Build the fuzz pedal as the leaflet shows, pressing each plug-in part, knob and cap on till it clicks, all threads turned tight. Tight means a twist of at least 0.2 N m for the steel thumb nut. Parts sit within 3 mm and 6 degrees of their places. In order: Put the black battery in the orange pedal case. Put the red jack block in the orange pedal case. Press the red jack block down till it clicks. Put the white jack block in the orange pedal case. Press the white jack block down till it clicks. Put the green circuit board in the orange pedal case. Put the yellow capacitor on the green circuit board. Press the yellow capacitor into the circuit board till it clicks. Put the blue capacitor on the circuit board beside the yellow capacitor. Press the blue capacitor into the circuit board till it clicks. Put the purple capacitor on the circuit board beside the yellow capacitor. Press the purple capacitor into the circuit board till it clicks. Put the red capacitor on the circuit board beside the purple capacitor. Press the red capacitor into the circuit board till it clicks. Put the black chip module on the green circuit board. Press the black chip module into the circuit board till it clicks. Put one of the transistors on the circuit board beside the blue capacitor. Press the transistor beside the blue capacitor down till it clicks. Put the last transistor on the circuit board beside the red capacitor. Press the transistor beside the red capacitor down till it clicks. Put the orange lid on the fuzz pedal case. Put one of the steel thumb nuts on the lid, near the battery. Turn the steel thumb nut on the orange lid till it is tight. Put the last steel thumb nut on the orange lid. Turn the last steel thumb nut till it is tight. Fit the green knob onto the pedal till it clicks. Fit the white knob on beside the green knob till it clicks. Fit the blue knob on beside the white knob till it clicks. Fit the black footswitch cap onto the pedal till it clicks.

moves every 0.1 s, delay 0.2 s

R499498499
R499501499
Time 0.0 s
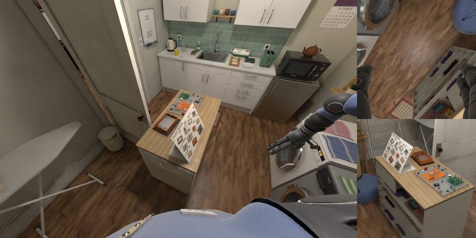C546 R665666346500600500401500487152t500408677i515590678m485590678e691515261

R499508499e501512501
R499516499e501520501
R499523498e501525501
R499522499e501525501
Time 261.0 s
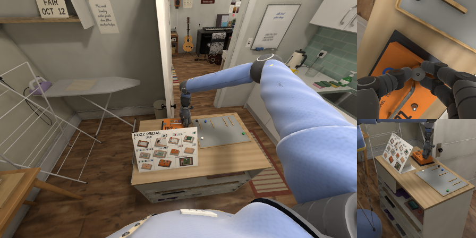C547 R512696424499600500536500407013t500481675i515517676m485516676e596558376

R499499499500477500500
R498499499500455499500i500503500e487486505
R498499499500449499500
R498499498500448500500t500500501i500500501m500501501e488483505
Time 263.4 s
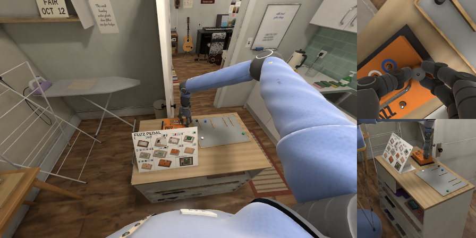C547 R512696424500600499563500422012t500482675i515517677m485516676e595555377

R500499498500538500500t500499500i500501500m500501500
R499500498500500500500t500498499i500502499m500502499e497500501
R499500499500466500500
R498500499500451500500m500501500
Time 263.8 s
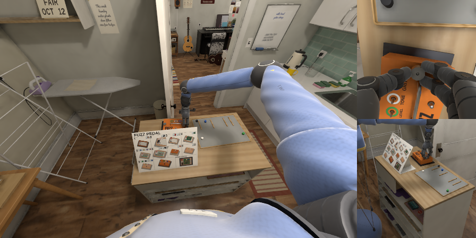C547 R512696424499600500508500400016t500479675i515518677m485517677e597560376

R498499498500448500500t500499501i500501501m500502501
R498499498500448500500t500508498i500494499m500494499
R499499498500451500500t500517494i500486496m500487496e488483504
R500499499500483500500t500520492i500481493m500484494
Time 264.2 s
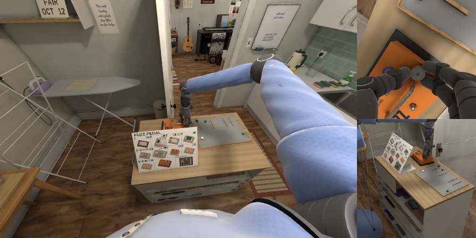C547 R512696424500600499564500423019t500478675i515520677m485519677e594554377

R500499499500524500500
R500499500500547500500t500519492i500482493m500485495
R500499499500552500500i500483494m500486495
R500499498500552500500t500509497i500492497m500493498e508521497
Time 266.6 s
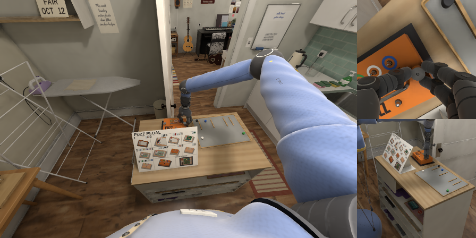C547 R512695424500600499572500430013t500481675i515517677m485516677e594554377

R500500499500550500500t500499500i500501500m500501500e508519496
R500500498500524500500t500498500i500502500m500502500
R499500498500484500500t500497500i500503500m500503500
R498500499500458500500t500498500
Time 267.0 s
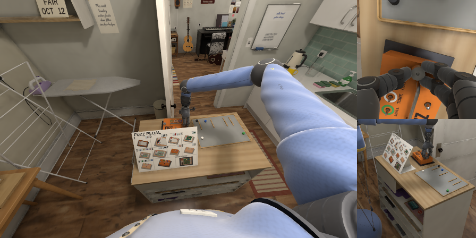C547 R512696424499600499508500400015t500480675i515518677m485517677e597560376

R498500499500450500500
R499500498500447500500t500499501e487482505
R499500498501447500500t500508497i500493498m500493498
R499499499501460500500t500517493i500486495m500486495
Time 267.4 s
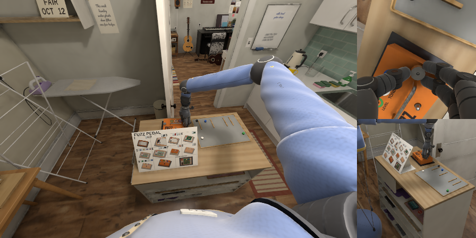C547 R512696424499600499554500416020t500478675i515521677m485519677e595556377

R500499499500499500500t500521491i500483494m500483494
R500499500500535500500t500519492
R500499499500550500500i500484494
R501499499500552500500t500514494i500489496m500488496e508519497
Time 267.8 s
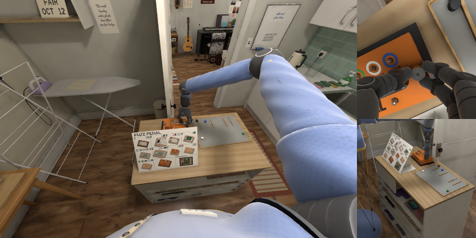C547 R512696424500600500581500441012t500481674i515517676m485516676e594553378

R500499499500552500500t500505498i500496499m500496499
R500499498500548499500t500499500i500501500m500501500
R500499498500516500500t500498500i500502500m500502500
R499499499500477500500
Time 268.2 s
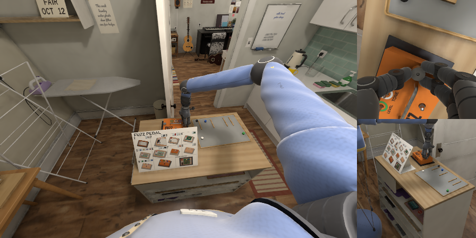C547 R512696424499600499526500404013t500481674i515517676m485516677e596558376

R498499499500455500500e489484504
R498499498500449500500
R498499498501448500500t500500501
R499499498500448500500t500509497i500492498m500493498
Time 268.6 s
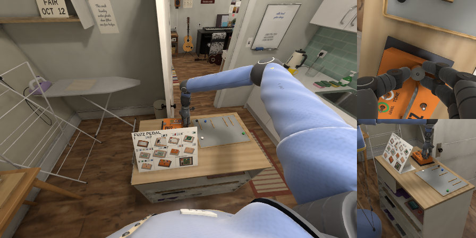C547 R512696424500600499550500413018t500478675i515519676m485518677e594555377

R500499499500468500500t500518493i500485495m500486495
R500499500500509500500t500520491i500483494m500485494
R500499500500540500500m500485495e505516499
R500499500500551500500t500519492i500484495
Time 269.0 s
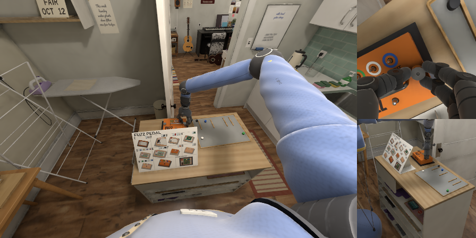C547 R512696424500600499589500454015t500480674i515519676m485516676e592550378

R501499499500552500500t500513495i500490497m500490497
R501499499500552500500t500503499i500498499m500498499
R500499499500544499500t500499500i500502500m500501500
R499499498500509499500m500501500e498503500
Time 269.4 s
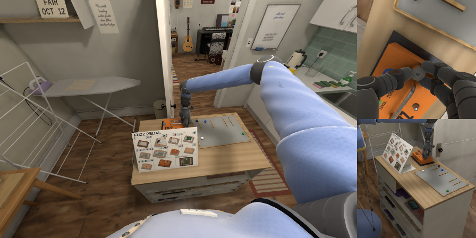C547 R512696424499600499533500405013t500480675i515517677m485515676e597560376

R499499498501472500500
R498499499500453500500
R498499499500448500500t500497501i500503501m500503501e488482504
R499499499500447500500t500506499i500495499m500495499
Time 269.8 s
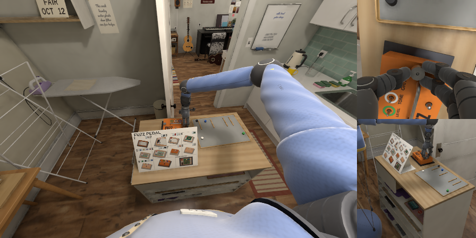C547 R512696424500600500535500406017t500478675i515519677m485517677e595557377

R499499498500448500500t500515495i500488496m500488496
R500499499500475500500t500521491i500483494m500483494
R500499500500517500500
R501499500500544500500t500519492i500484494m500484494
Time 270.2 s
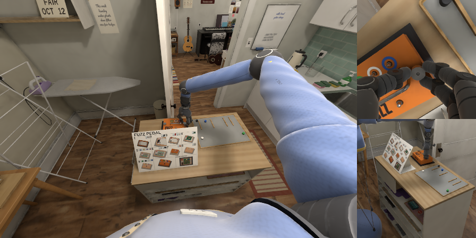C547 R512696424500600500587500450015t500480675i515519677m485516677e592550378

R501499499500552500500i500486495e509521497
R501499499500552500500t500511496i500492497m500492497
R500499499500551500500t500501500i500499500m500499500
R500499499500539499500t500499500i500502500m500502500
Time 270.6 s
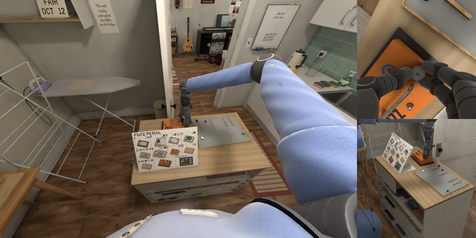C547 R512696424499600499547500411013t500480675i515517676m485515677e596558376

R500499499500501499500t500498500i500502500m500502500
R499500499500466500500e492488503
R498499498500451500500
R498499498500448500500t500496501i500500501m500503501
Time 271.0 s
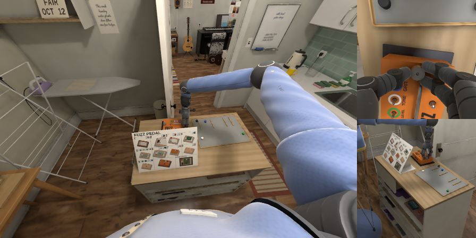C547 R512696424500600499522499402017t500478675i515519677m485517677e596559377

R498499499500448500500t500500501m500500501
R499499499500451500500t500510497i500492498m500493498
R500499499500483500500t500519492i500485494m500485494e495495502
R499500499500524500500t500520491i500484493m500484493
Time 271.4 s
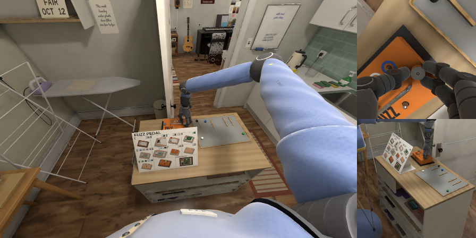C547 R512696424500600499578500437020t500477675i515521678m485518677e593553378

R500499499500546500500t500518492i500487495m500484494
R500499499501552500500t500517493m500485495
R500499499501553500500t500508497i500494498m500493498e506519498
R500499499500551500500t500500499i500501500m500501500
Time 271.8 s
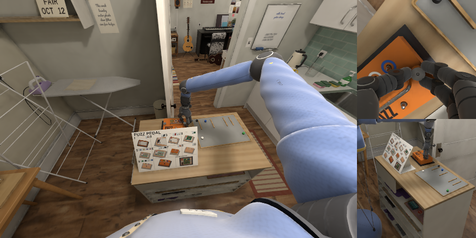C547 R512696424500600499568499426013t500481674i515517676m485515676e594554377

R500499499500532500500t500499500i500502500m500502500
R499499499500492500500
R498499499500462500500
R498499499500450500500
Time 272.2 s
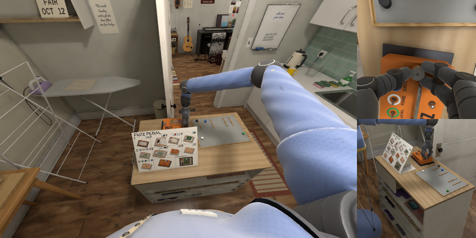C547 R512696424499600499507499400016t500479674i515518676m485517677e597560376

R498499498501447500500t500500501i500500501e488481505
R499499498501448500500t500509497i500492498m500493498
R499499498500456500500t500518493i500485495m500486495
R499499499500492500500t500520491i500483493m500484494
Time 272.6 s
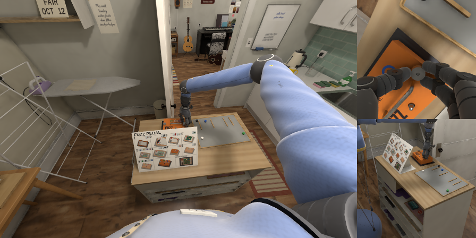C547 R512696424500600500575500433017t500479675i515520677m485517677e593551378

R500499500500530500500t500520492i500483494
R500499499500548500500t500517493i500485494m500487495
R501499499500552500500t500515494i500487496m500488496e508520497
R501499499500552500500t500507497i500495498m500495498
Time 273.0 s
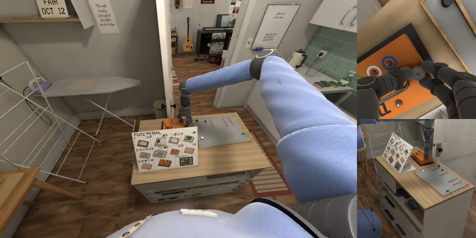C547 R512696424500600500578500437013t500481674i515517676m485515676e593552378

R500499499500551500500t500500499i500501500m500501500
R500499498500525500500t500498500i500502500m500502500
R499499499500484500500
R498499499500458499500e490485503
